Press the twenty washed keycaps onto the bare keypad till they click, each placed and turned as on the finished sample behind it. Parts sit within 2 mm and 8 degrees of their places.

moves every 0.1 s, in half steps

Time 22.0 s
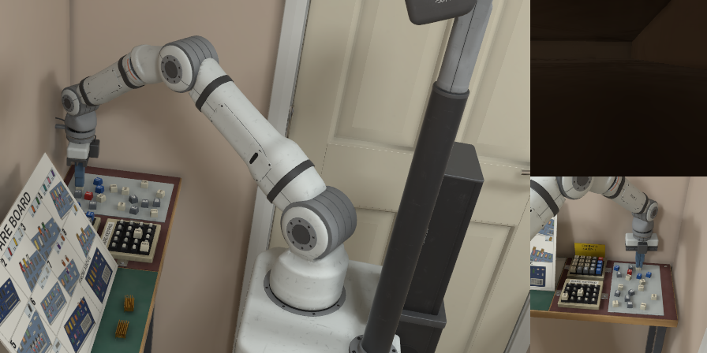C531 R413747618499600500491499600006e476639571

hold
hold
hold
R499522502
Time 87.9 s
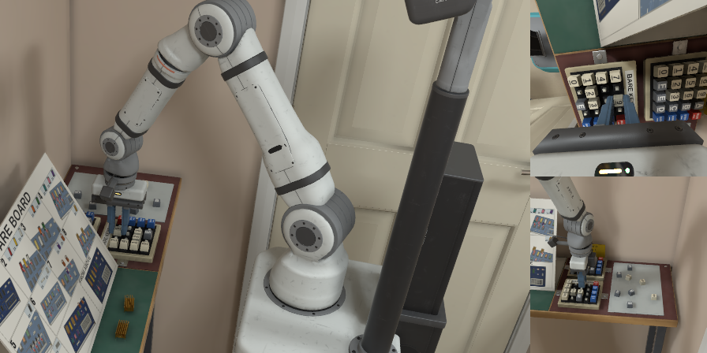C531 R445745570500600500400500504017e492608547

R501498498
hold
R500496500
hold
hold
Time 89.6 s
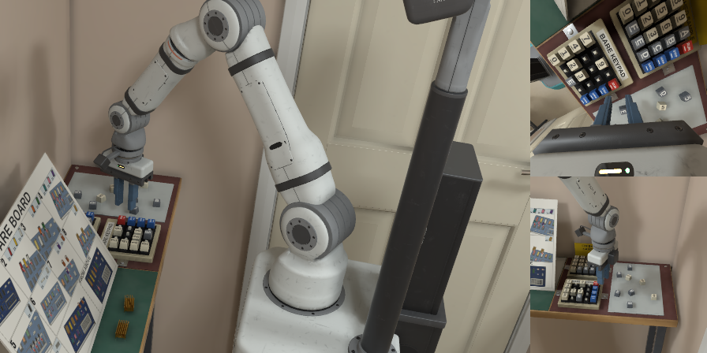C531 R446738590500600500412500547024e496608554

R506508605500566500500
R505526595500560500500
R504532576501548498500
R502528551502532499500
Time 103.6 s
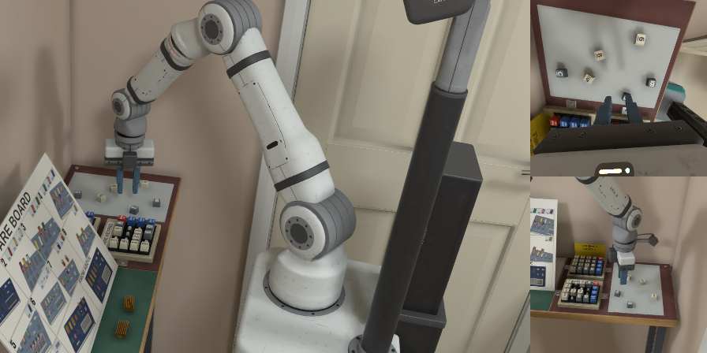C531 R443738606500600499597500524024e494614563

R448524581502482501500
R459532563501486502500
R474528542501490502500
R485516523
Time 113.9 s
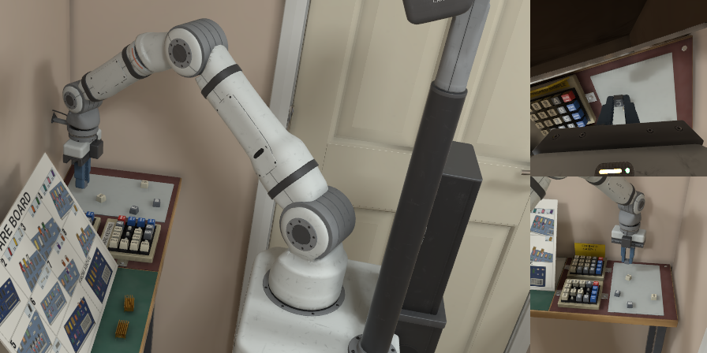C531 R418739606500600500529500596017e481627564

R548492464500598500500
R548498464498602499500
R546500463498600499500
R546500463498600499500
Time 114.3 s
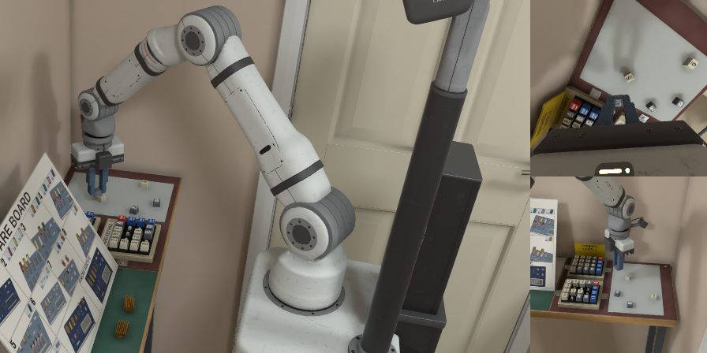C531 R429739598500600500587500550017e486618560

R548500464500602500500
R548500464500602500500
R546498463498600499500
R546498463498600499500
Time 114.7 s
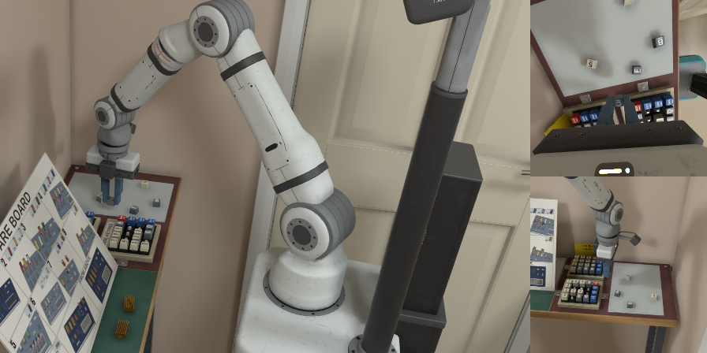C531 R439738589500600500597500475017e492612555

R547500465500600500500
R548500464500602500500
R548500464500602500500
R545500465498598499500
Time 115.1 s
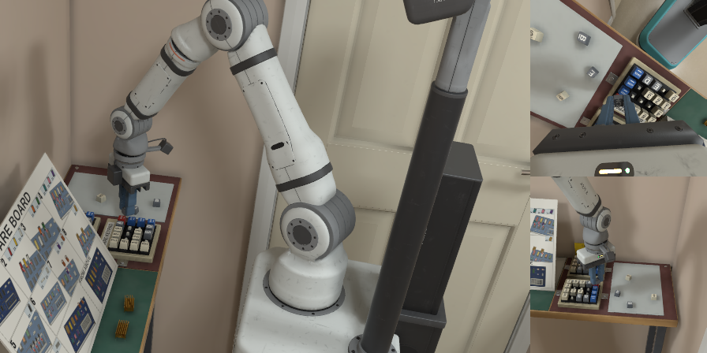C531 R449739581500600500553501415017e497606551

R543500466498590499500
R537500471500580500500
R526506480501558498500
R516510488501536498500
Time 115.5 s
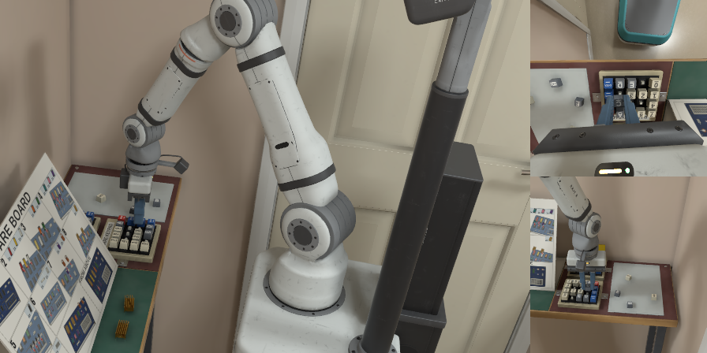C531 R456739576500600500504500400017e501603548

R506508493500518500500
hold
hold
hold
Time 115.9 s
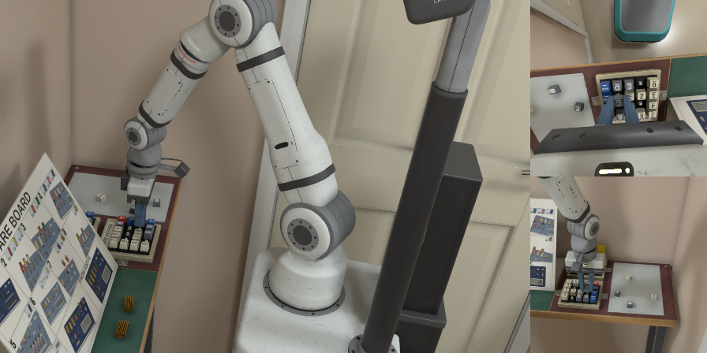C531 R457740575500600500499500400017e501603548

R502508501
R502516501
hold
R500504500500500500510
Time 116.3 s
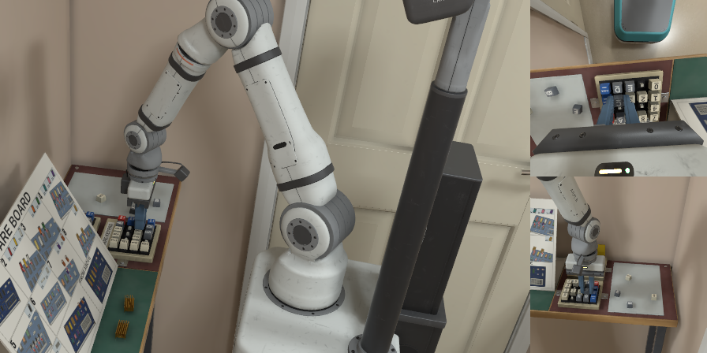C531 R457742576500600500499500400017e499604549

R500502500500500500504
hold
hold
hold
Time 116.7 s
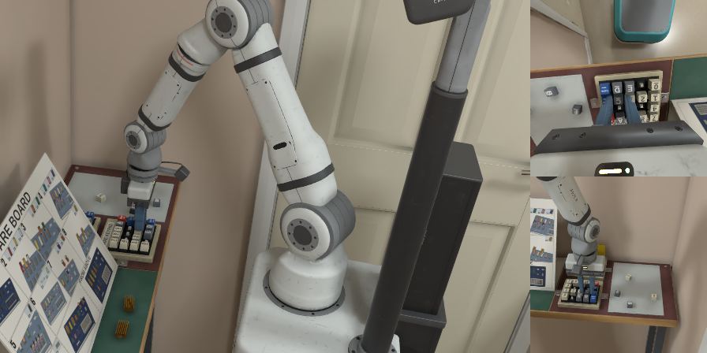C531 R457742575500600500499500400021e499604549

hold
R500500500
R500492500
R500486500
R500488500
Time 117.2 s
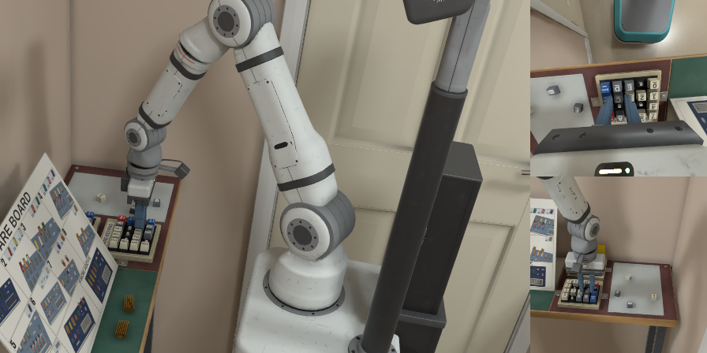C531 R457740575500600500499500400021e500604549

hold
hold
hold
R500500500500500500486
hold
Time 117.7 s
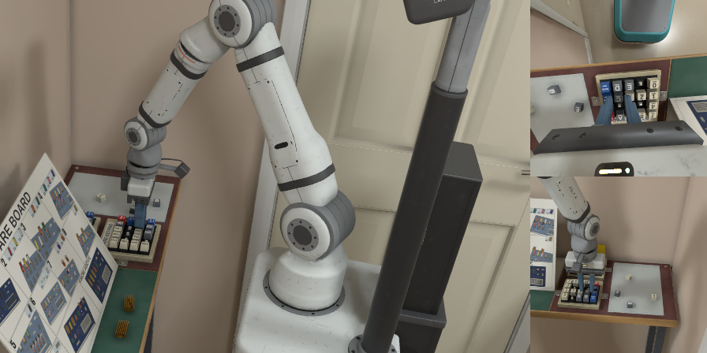C531 R457740575500600500499500400021e500603548

hold
hold
hold
hold
hold
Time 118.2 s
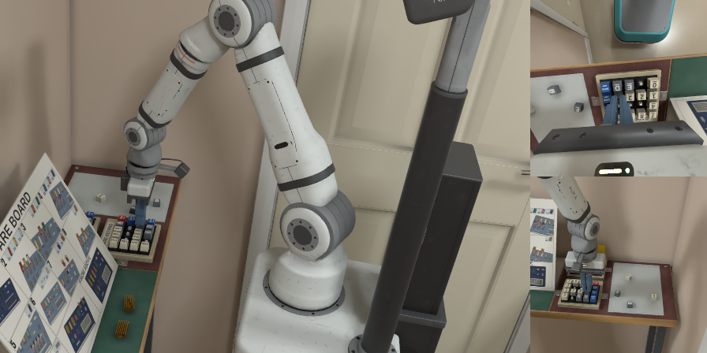C531 R457740576500600500499500400004e500603548

R500508500
R500518500
R500522500
R500520500
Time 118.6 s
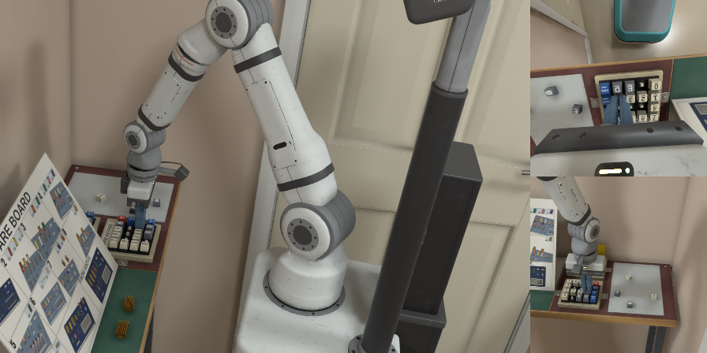C531 R457742576500600500499500400004e499604549

R500522500
R500524500
hold
hold
R500504500
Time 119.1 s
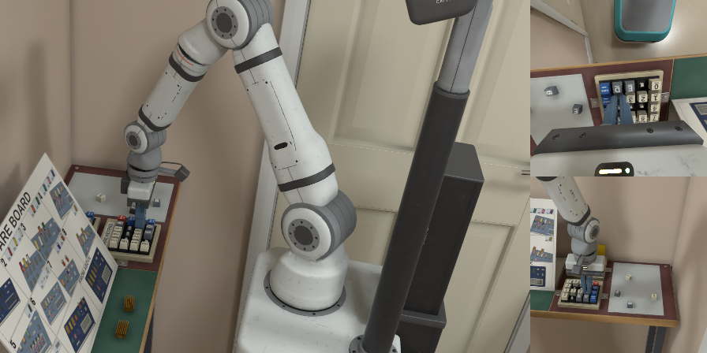C531 R457742576500600500499500400004e499605549

R499488502500500500520
R498478516500500500500
R498476537
R494488573
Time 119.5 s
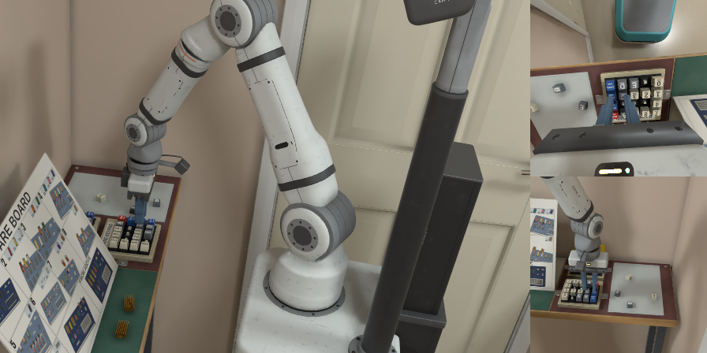C531 R456739579500600500499500400023e501604550

R490498601
R490500611500502500500
R490500611
R489498613
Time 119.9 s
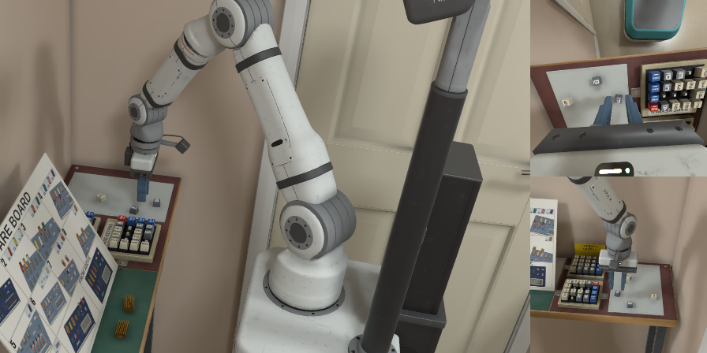C531 R454739602500600500498500400024e500609562

R490502611
R490518603
R490532589
R493530562
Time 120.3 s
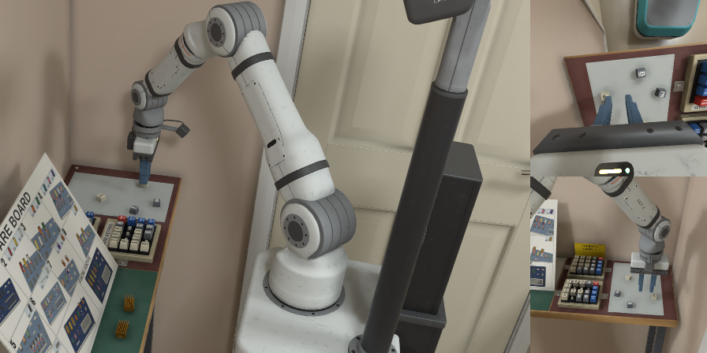C531 R452742625500600499498499400024e498620574

R497522539
R500510516
hold
hold
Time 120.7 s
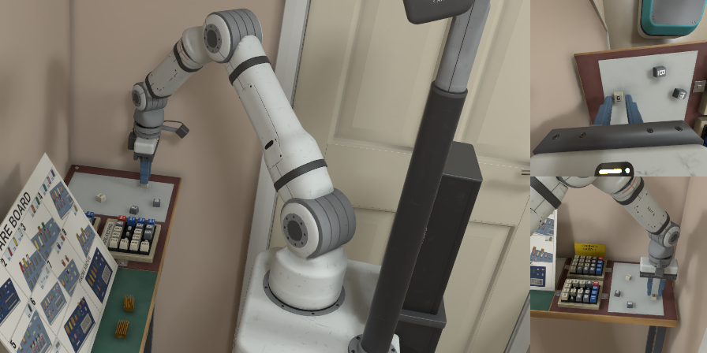C531 R451745630500600500498500400024e497623578

R498498499
R499502502
R500512500
R500520500500502500500
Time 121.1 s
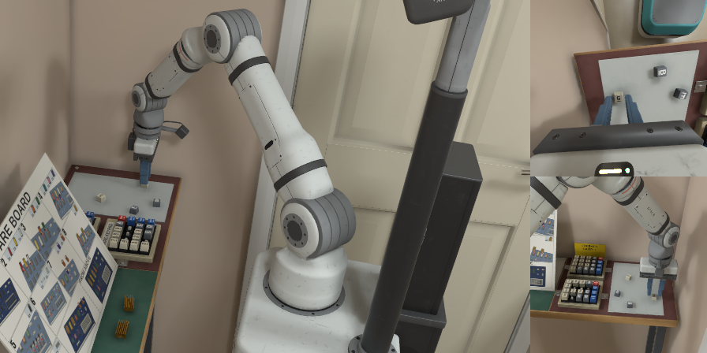C531 R451746630500600500498500400024e496624578

R500520500
R500516500
R500510500
hold
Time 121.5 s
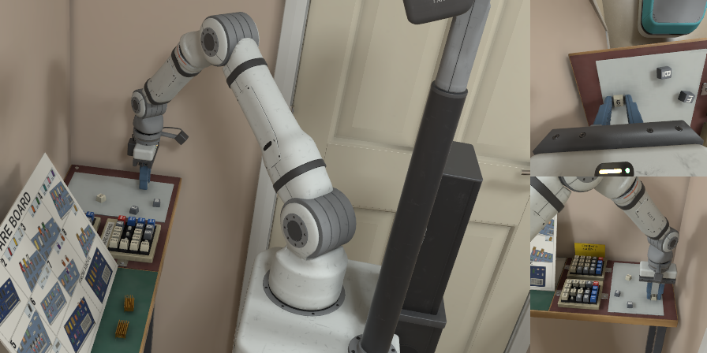C531 R451750630500600500497500400024e495626579

hold
R500498500500500500476
hold
R500500500
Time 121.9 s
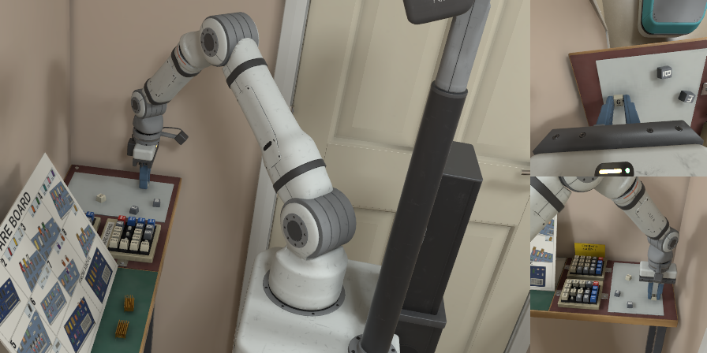C531 R451750630500600500497500400017e495626579

hold
hold
hold
R501482498
R501464498500496500500
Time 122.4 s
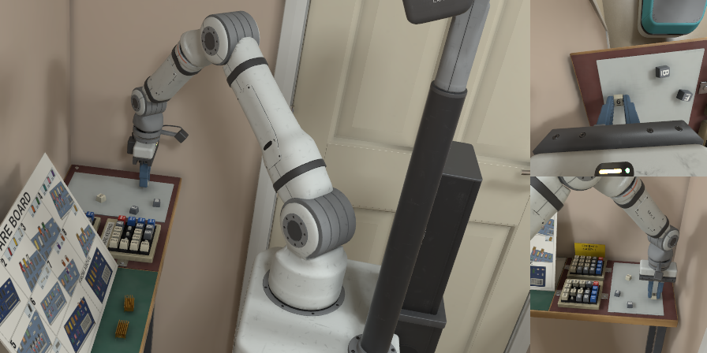C531 R451747630500600500498500400017e496625579

R501452490500484500500
R502454478500468500500
R501468459500440500500
R500484442500414500500
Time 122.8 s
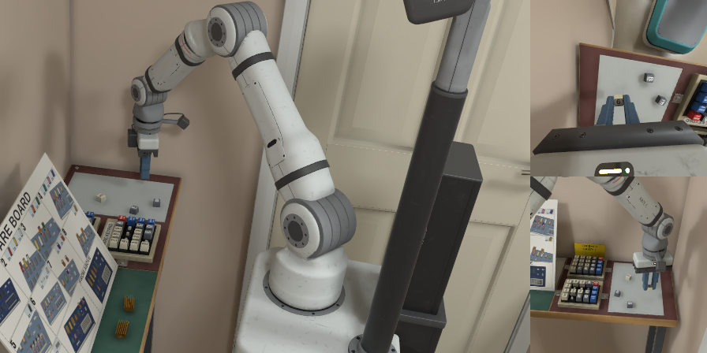C531 R451739623500600500532500405017e498618573

R497494435500404500500
R499498435500402500500
R499500435498402499500
R499500435498402499500
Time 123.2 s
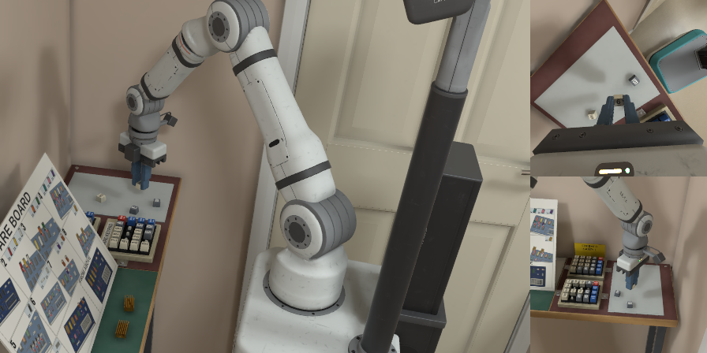C531 R451738609500600500588500452017e499613566

R499500435500402500500
R502500434500400500500
R502500434500400500500
R499500435500402500500
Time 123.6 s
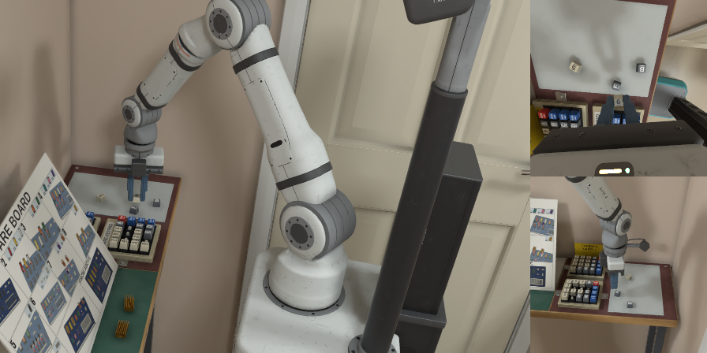C531 R451739595500600500597500525017e499609558

R499500435500402500500
R499498435500402500500
R499500435500402500500
R501500436501402498500
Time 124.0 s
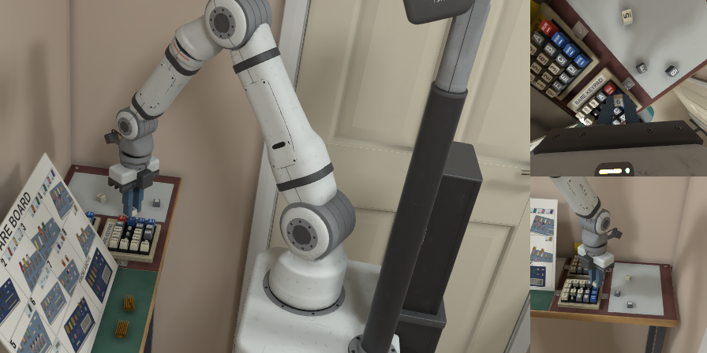C531 R451739580500600500554500584017e499605551

R500500442501410498500
R500500448498422499500
R500506463498444499500
R500510479500466500500
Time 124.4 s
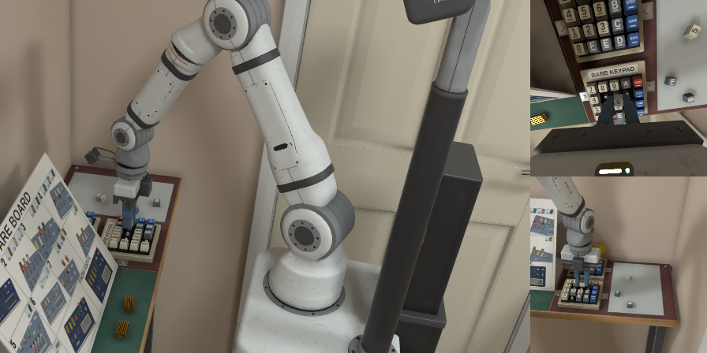C531 R451739571500600500506500600017e498604546

R500508492500484500500
hold
hold
R500500500
R500502500
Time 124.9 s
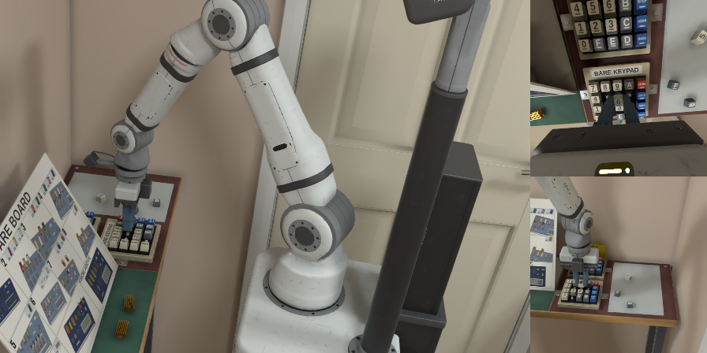C531 R451740570500600500501500600017e497604546

R500510500500498500500
R500516500
R500518500
R500516500
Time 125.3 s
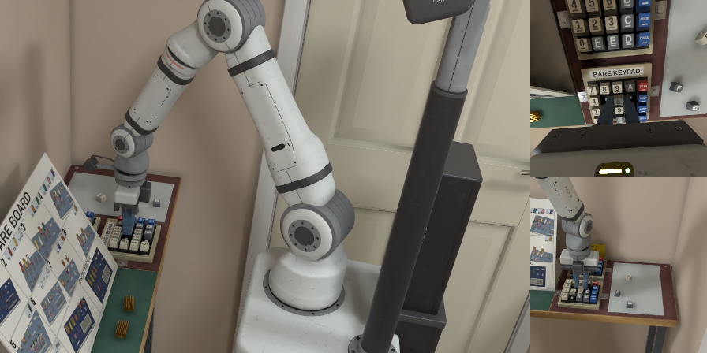C531 R451743570500600500500500600017e495606547

R500514500
R500514500
R500516500
R500516500
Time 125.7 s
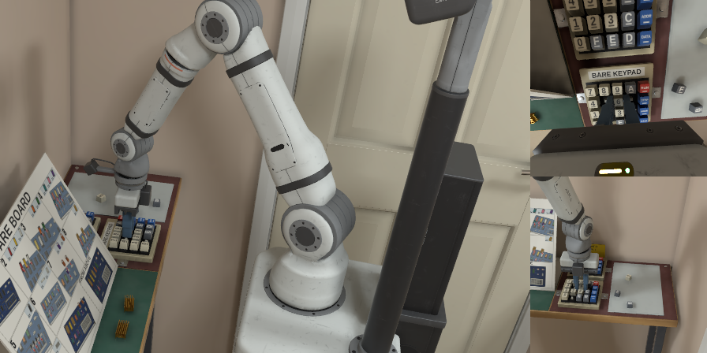C531 R451745570500600500500500600017e494606547

R500508500
R500500500
R500498500
hold
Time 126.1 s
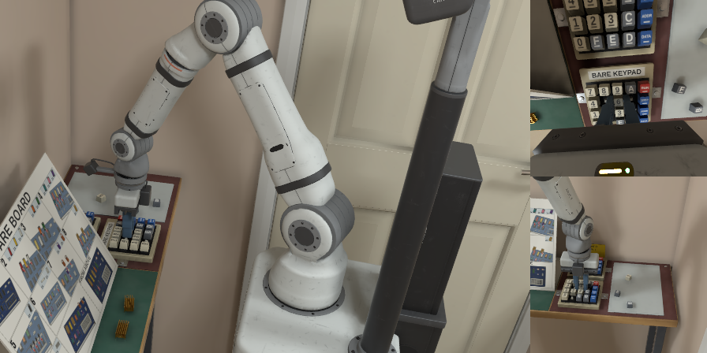C531 R451745570500600500500500600017e495606547

hold
R500498500500500500510
R500498500500500500504
hold
hold
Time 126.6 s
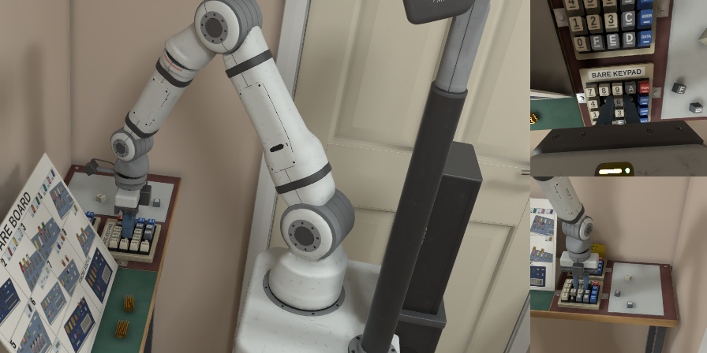C531 R451745570500600500500500600018e495606547

R500490500
R500474500
R496462507500492500506
R485456523499482502500
